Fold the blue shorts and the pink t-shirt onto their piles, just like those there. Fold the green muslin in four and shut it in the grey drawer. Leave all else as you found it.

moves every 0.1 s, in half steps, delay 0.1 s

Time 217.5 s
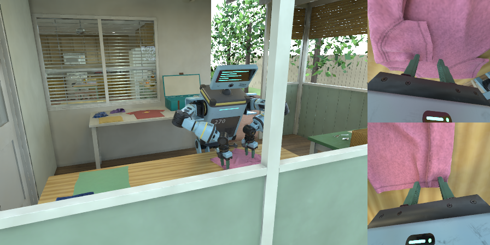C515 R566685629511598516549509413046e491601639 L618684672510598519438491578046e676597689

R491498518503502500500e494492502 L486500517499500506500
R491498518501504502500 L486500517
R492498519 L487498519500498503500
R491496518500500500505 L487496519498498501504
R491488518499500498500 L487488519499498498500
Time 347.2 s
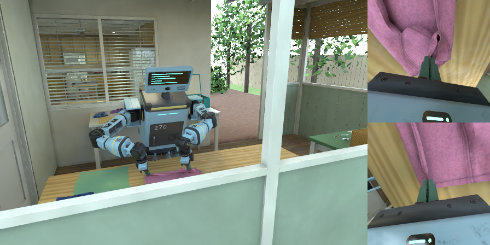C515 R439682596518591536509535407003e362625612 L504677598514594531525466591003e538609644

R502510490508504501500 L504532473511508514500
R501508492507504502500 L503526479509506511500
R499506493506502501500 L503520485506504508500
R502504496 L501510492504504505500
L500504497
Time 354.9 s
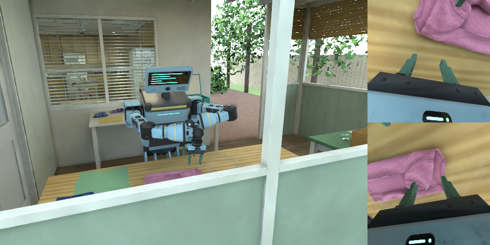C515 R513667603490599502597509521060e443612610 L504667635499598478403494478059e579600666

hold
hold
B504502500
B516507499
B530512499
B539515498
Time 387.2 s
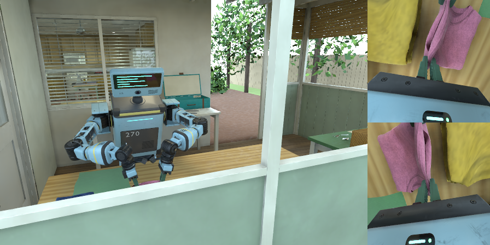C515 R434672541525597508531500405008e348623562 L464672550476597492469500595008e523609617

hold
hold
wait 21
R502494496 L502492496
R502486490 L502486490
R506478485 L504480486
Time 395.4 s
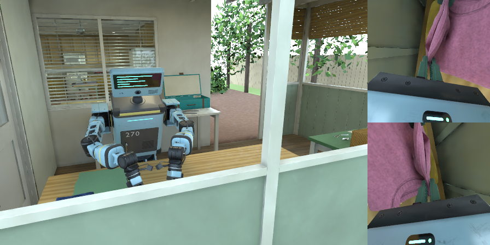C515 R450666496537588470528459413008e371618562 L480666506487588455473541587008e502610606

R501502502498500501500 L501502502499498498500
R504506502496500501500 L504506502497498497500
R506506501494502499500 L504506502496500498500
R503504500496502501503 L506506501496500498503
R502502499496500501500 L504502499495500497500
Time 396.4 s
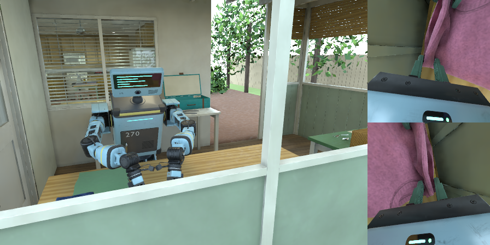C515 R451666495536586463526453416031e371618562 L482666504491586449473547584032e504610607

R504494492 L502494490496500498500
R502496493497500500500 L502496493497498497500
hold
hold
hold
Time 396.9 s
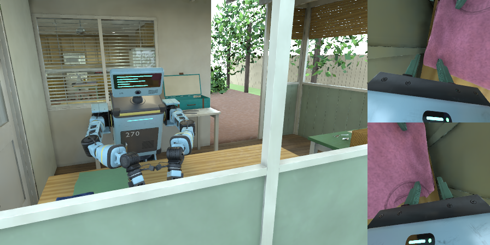C515 R452665493536584460526450417042e371618562 L482665503494585447474550583042e503609607

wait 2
R500492503 L500492503
R497484505 L499482506
R496476508 L499476508
R495474509 L496474511
R495472509 L496472511
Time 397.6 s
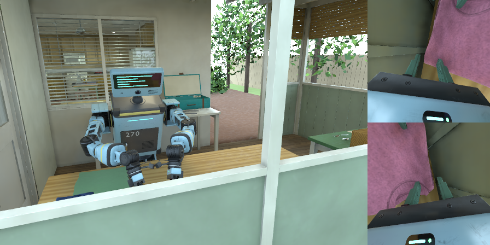C515 R452661494536584460526450418042e369616561 L482661504494584447474550583042e506606608

R495472512 L497472513
R493474516 L496474517
R488476517498500501500 L498474520503500503500e521476506
R484476521497500500500 L499474524507500502500
R481478524496500501500 L503474529508498501500
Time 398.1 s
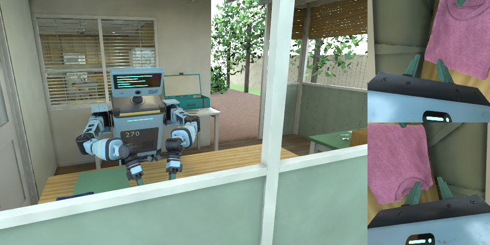C515 R449654499536584460526449418042e362613560 L481654508493585448473549583042e512601610

R479478525496500501500 L501474533510498502500
R478478526496498501503 L505476535511498504503
R476478525494498502500e463488499 L506478536511498504500
R477478522494500502500e466484499 L508482538513496503500
R480480519494500499500 L508488538511498501500
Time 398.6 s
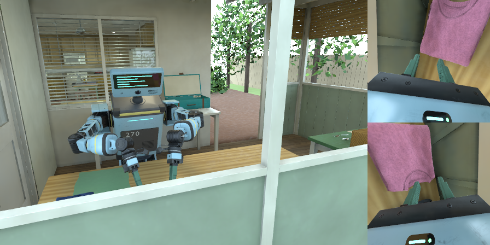C515 R443648505535582455527445421045e352611559 L482647518492589456470540587045e518596614

R481480515494500499500 L509494536510498502500
R483480511493500501500 L511498535510498502500
R485480510492500499500 L515502537511498501500
R486482509490500498500 L520506540511498501500
R487480506487500497500 L521508542510500500500
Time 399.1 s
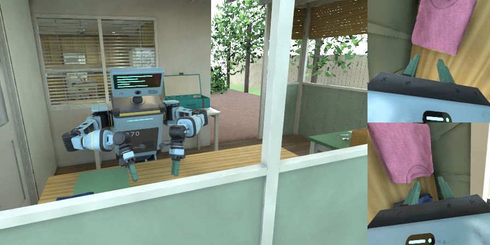C515 R438642509536578449527439425045e345609560 L486646528492593465468531589045e525595618

R488480505487502497500 L524510545510500500500e529496523
R487480503487502497500 L527510545510500500500e530490527
R487480503486500496500 L528510544510498500500e529496526
R488482502486500496500 L527510542510498500500e526504522
R488486502489502496500 L525510539508500501500e525500524
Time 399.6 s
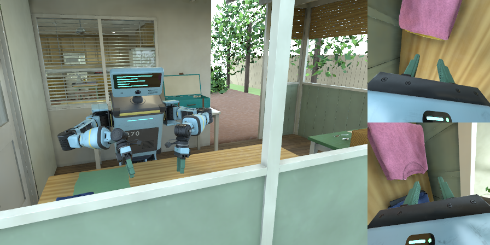C515 R434637510538570439524429433045e339609561 L493649541492596473467523592045e533594625

R491484502489502496500 L522508533507500499500e521496522
R494488502490500498500 L519506526507500499500e514502514
R494494502493500498500 L512508521
L508502509
L503500503502500499500
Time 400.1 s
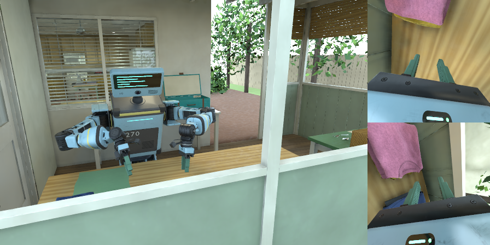C515 R432633511539564433521423439045e336609562 L498651548492597478467518593045e537594629

hold
hold
B499499500
B496496499
B492491498
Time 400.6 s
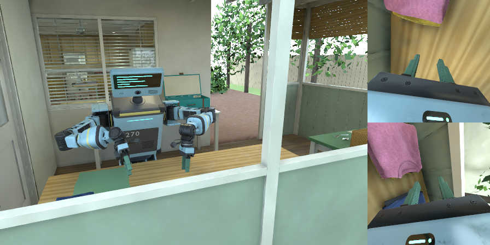C515 R432633511539564433521423439045e335609562 L498651548493598479467517593045e536594630

B488486498
B485482497
B481478497
B478475496
B475472495
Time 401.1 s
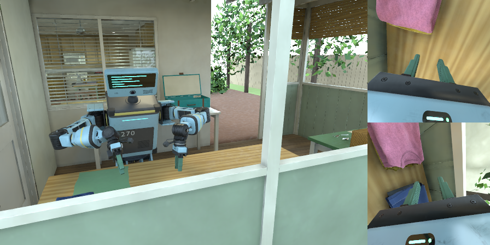C515 R419633515538564433521423439045e321609568 L485651552493598479468517593045e522594633

B473469495
B471467495
B469465494
B469464494
B468463494
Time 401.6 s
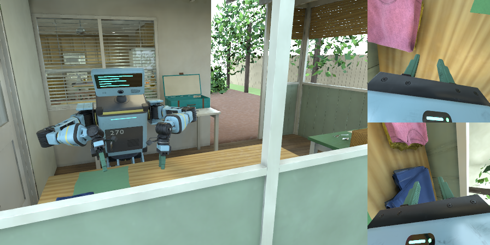C515 R393633524537564432520423439045e295609579 L460651559492598479470517594045e498594640

B469464494
B469464494
B470466494
B472468495
B474470495
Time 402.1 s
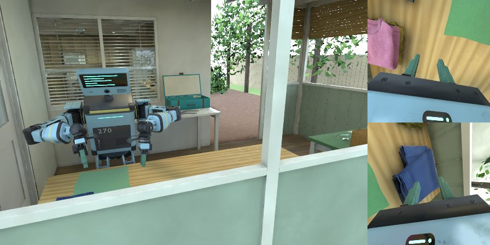C515 R365633534535564431518423438045e270609591 L432651568492598480472517594045e473594647

B477473496
B480476496
B483480497
B486485498
B490489498
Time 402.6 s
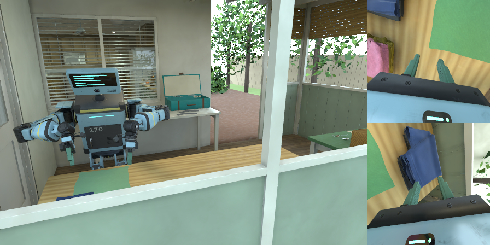C515 R346633541534564431517423438045e253609599 L414651574492598480474518595045e458594652

B495494499
L502502499
hold
hold
hold
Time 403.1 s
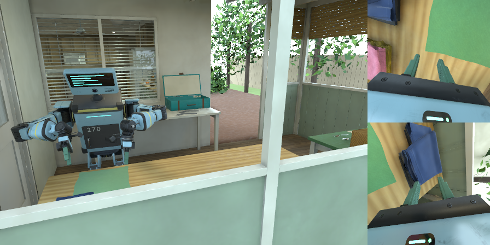C515 R344633542534564431517423438045e251609600 L412651575491598480474517595045e456594653

hold
hold
hold
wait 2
R503502503500498500500
R507504505503496500500
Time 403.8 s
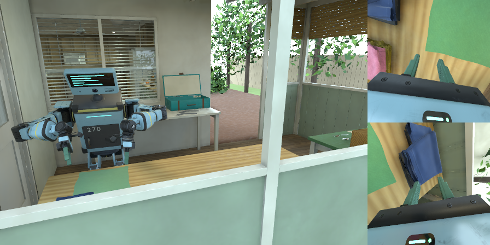C515 R344633542534564431517423438045e251609600 L411651575491598480474517595045e456594653

R509504508506492501500
R512504511506490501500
R514508514506488501500
R518510519507484499500
R522508523509482498500e500494500
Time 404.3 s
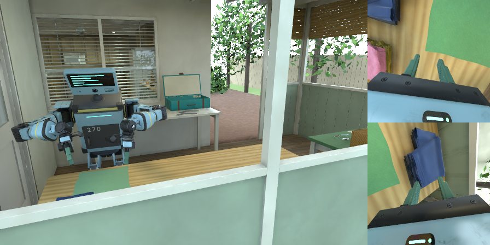C515 R347635545540567437523427436045e252610600 L411651575491598480474517595045e456594653

R524508527509480498500e502490499
R527506530510478497500e502494499
R529504533512476495500e500498500
R532498536511474494500e500496500
R533498537509472492500e500498500
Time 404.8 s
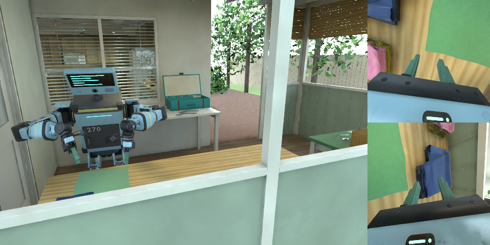C515 R354636553554571454535432436045e252608600 L411651575491598480474518595045e456594653

R535494539510472490500e502496499
R537488542511472485500e502496499
R537482542509472482500e500498500
R537476542508472481500e500496500
R536470540508472478500e500496500
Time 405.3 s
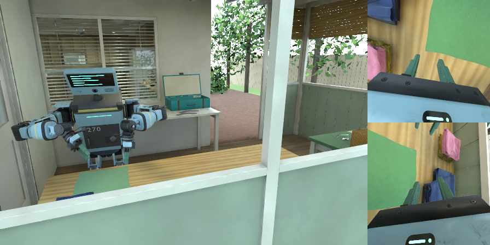C515 R364633564572565476542432440045e252607600 L411651575491598480474518595045e456594653

R536462538507474474500e500496500
R534452532507478471500e500496500
R530448527506482469500e502496499
R528442521503484466500e502496499
R526438513502488465500e500496500
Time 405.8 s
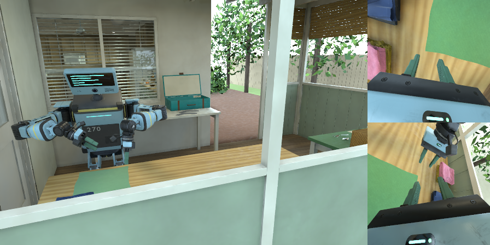C515 R374621574589545497536425445045e252605599 L411651575491598480474517595045e456594653

R523434502502494465500e500496500
R518434493502500465500e502498499
R513434484501506466500e500498500
R508434475502510467500e500496500
R504438463500514469500e500496500
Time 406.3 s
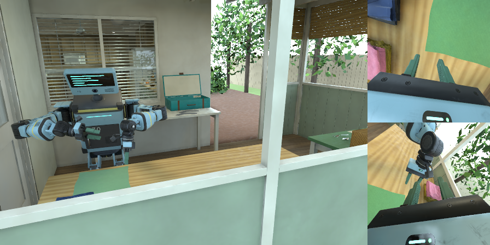C515 R379603572599513498510417445045e253604599 L411651575491598480474518595045e456594653

R499448454501520473500e500498500
R495452447502524477500e500496500
R492460442502526480500e500494500
R489468439503530485500
R486476439505532491500
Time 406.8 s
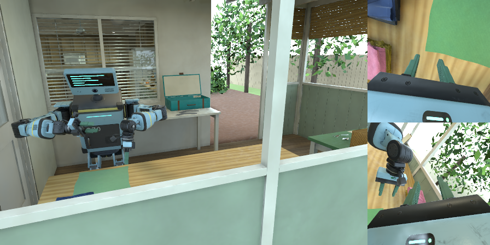C515 R377589558597491477480419445045e253602599 L411651575491598480474517595045e456594653

R485486440509532495500e504492499
R483498441511534501500e504494499
R482512443514534507500e504490499
R481520451515530511500e504486499
R479528458517528517500e509484498
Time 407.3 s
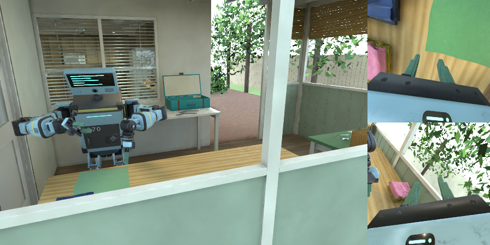C515 R373588542585495448463424447045e255599598 L411651575491598480474517595045e456594653

R479538468518526522500e507484499
R478544477519522523500e507482499
R477552485522518526500e509486498
R478554492521516529500e507484499
R478554502523512531500e506480501
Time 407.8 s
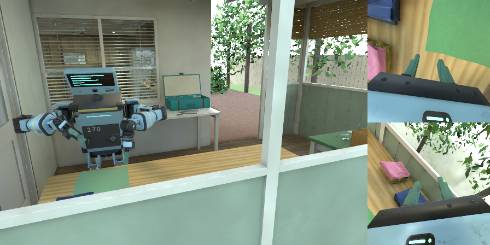C515 R367600535570523433468426441045e256595598 L411651575491598480474517595045e456594653

R478552511523506531500e507486499
R478554518524502532500e507488499
R478552523523500531500e507488499
R478552526523498531500e507490499
R475560526524496532500e509498498
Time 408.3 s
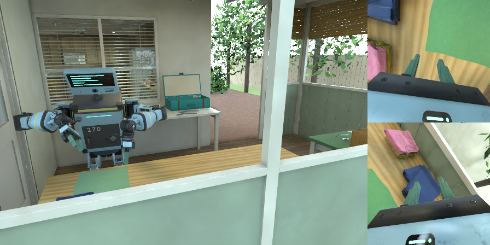C515 R361615539556556439486434427045e258592598 L411651575491598480474517595045e456594653

R471574524526496535500e515506496
R470586520528494534500e516518494
R470588520528494534500e521524494
R470584520527494530500e521526494
R472572523526492525500e515528496
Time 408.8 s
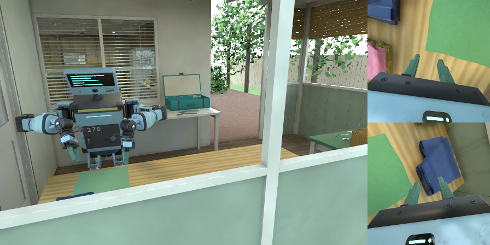C515 R353637546536584459509454412045e262596597 L411651575491598480474517595045e456594653

R473564524523492522500e515526496
R479554522521490519500e517522496
R482546522518492516500e513520497
R485536520516494513500e512516498
R487528516513494510500e507514499
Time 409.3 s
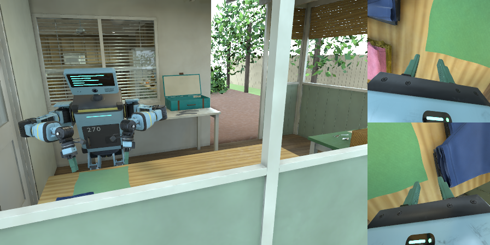C515 R347652552522595480522475406045e265603596 L411651575491598480474517595045e456594653

R492518512509494508500
R495512509
R498504504501500502500
hold
hold
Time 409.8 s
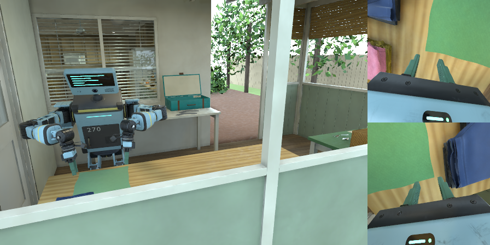C515 R345656555518597487527482405045e266604596 L411651575491598480474517595045e456594653

hold
R499510496503500500500 L500512497503500500500
R498520491505498503497 L502526493506500501497
R497530487508498504500 L502540490508500501500
R496536485509500505500 L504546489510498500500
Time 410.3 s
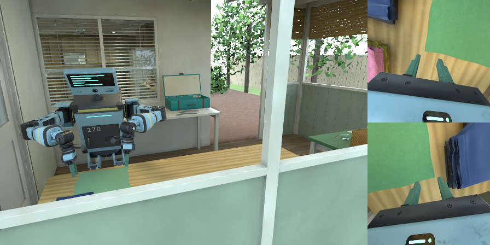C515 R344660553516598491528486405042e269606596 L412656574491598484474514595042e454597651

R496540485511500507500 L503550487512498498500
R497542484511500507500 L503552487513498500500
R496546483509500505500 L504556486511498501500
R496546483509500505497 L504556486511500501497e467526475
R496544485508498506500 L504552489510500500500e467522478
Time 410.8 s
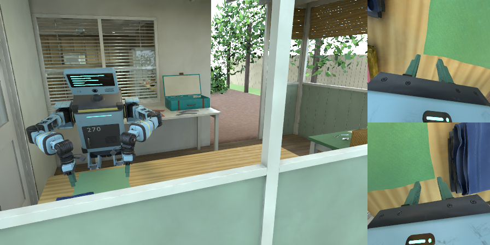C515 R343672548511599501528498404039e277612596 L413671570491599495472502596042e446605644

R497540487507498505500 L502548490508498501496
R498536491505500503500 L502544493506498501500
R501532494 L500536497504500499500
R499524496501500502500 L502528499
R500522500 L500524500
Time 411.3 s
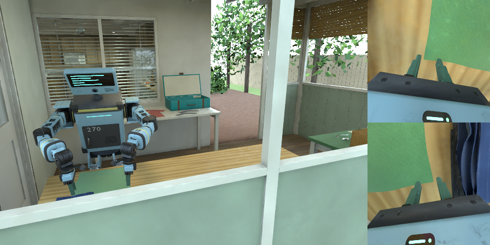C515 R343681546508600506529503404039e285616597 L413682569491600501472497596038e440611641

R500520500 L500522500
R500520500 L500520500
R500518500 L500518500
R500516500 L500516500
R500512500 L500512500
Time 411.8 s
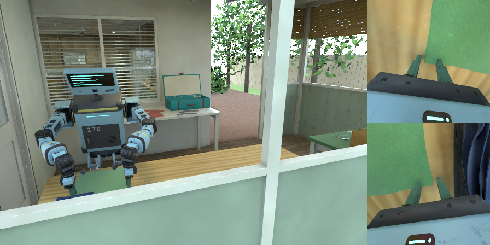C515 R342687546507600506529503404039e286619598 L413687569491600500472497596038e439614641

R500510500 L499508498
L499504498
hold
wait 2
R500506503500500500495 L501502502500500500496
R500506503500500500491 L500502503500500500492
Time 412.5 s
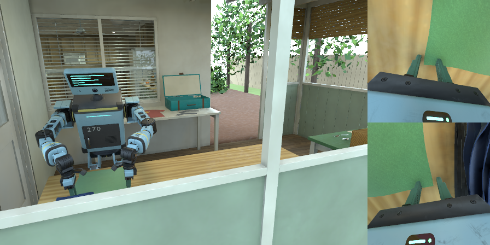C515 R343687546508600505529503404039e286619598 L413688569491600500472497596036e438615641

R499506506503500500500 L500502503
R498506507503500500496 L498502504501500502496
R498506507 L498502504
R498506507503500500495 L499502506500500500496
R496504508 L499502506502500499500
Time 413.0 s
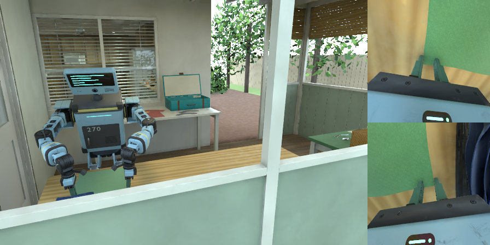C515 R342687547508600506529503404023e285619598 L413688570490600501472496596023e440615642

R498504507503500500496 L500502503503500500496
R497506505 L500502503
R497506505501500502495 L499502506500500500495
R496506508 L499502506501500502500
R497506505503500500493 L499502506503500500493
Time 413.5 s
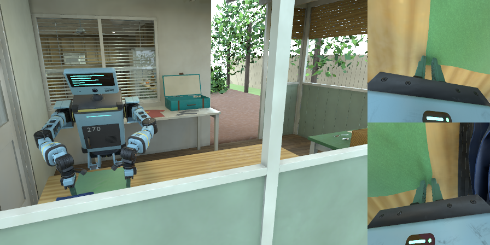C515 R342687548507600507529504404014e284619598 L412688571490600502472496596015e440615642

R497506505504500502493 L498502504503500500493
R498506504504500502495 L498502504503500500500
R498506504
hold
hold
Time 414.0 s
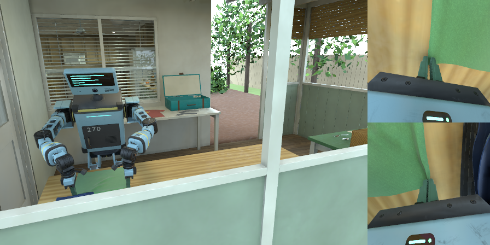C515 R342687549507599509529506405002e284620598 L412688572490599504472494596007e440615642

hold
hold
R497496505 L498492504
R495486512e481486495 L498482510e515482506
R496474514498502501500 L497472513498500501495
R496468514 L497468515
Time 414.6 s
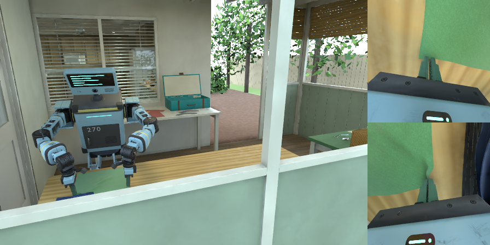C515 R341684551506599508528506404002e281617597 L412684574490599503472494596002e443612643

R496472514 L497472513499502498500
R496480508499500498500 L498480510
R498490504 L497492505500500500500
L498498501
hold
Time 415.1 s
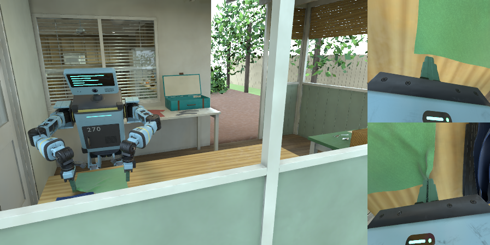C515 R340680553507599507528505404002e277615596 L411680576490599503472495596000e446609645

R500500500 L499500498500500500514
L496504495499500498500
L494508489496500498524
L491512486496500498500
L490512485495498497514
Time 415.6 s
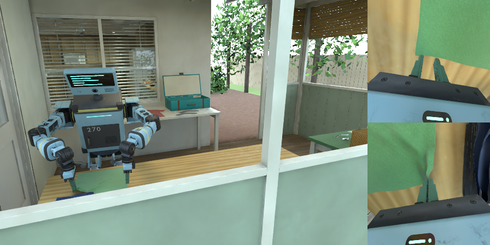C515 R340680554507599508528505404002e277615596 L410681574491600501472497596027e444610644

L493514485
L494514489497500497500
L496514495
L500514497
L502516499
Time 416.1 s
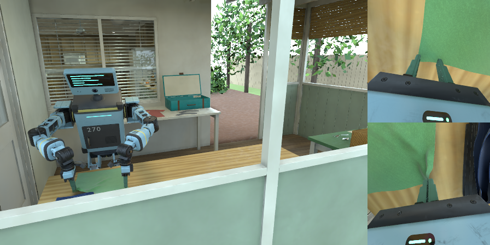C515 R340680553507599508528505404002e277615596 L409685572494600498472500596041e441612642

L500516500
L498514501
L498510501
L500506500
hold
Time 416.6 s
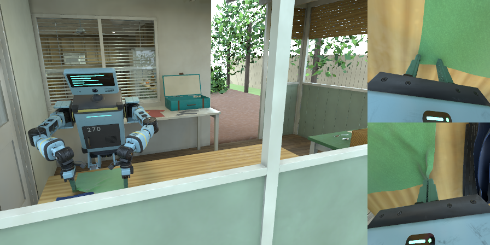C515 R340680554507599507528505404002e277615596 L408688572494600498472500596041e441614642

hold
L500504503500500500496
L498504504500500500492
L498504504
L498504504500500500497
L499504506
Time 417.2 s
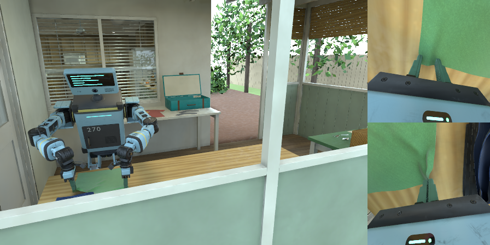C515 R340680554507599508528505404002e277615596 L408688572494600498472500596030e441614643

L499504506501500502496
L499504506
L499504506500500500496
L499504506
L499504506500500500496
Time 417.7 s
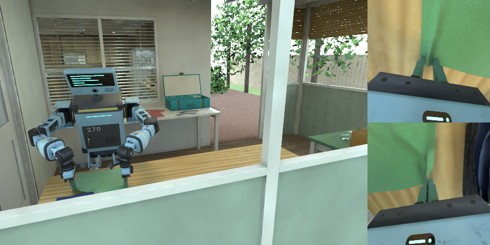C515 R340680554507599508528505404002e277615596 L408688574494600498472500596022e442614643

L499504506
L499504506500500500496
L499504506
L499504506501498502493
L498504507501498502493
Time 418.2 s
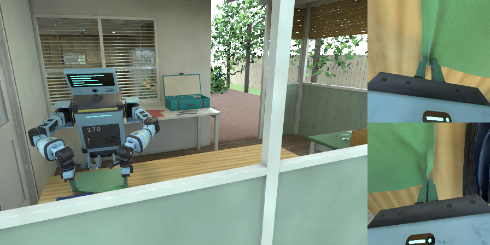C515 R340680554507599508528505404002e277615596 L407688575493600498471500596004e443613644

L499504508500500500495
hold
hold
hold
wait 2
R500498503 L499494506
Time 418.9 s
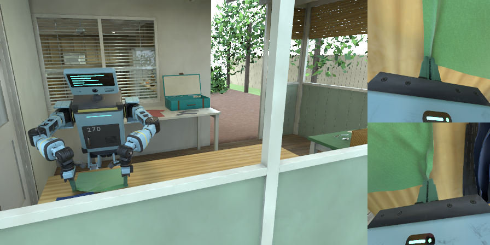C515 R340680554507599508528505404002e277615596 L407688576493600498472500596002e444613644

R499494506497500500500 L497484513501500502500
R498490507 L497474515e514480504
R495488509497500500500 L496470517503502503500
R495486512496502498500 L496468517
R496484514 L495468519
